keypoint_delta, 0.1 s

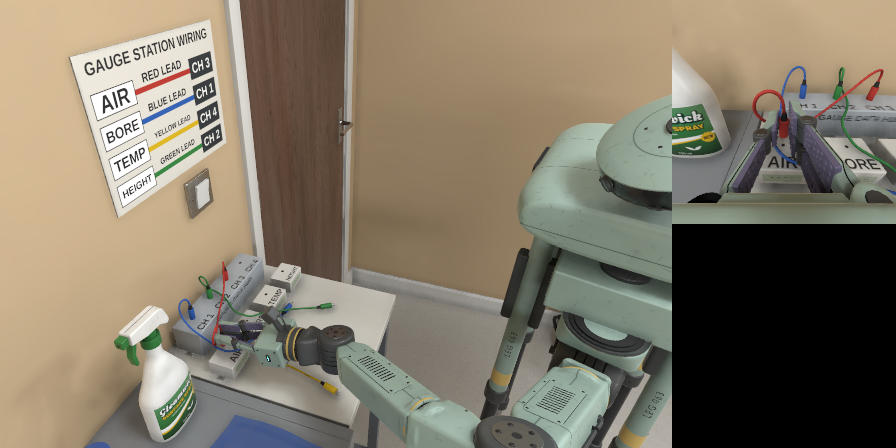R -222 693 654, -93 20 32, 32 -2 95, 11. Base. Camera 780, 0 54 84, 100 0 0

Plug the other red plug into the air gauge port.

R499500499506504513498504491 B500500500
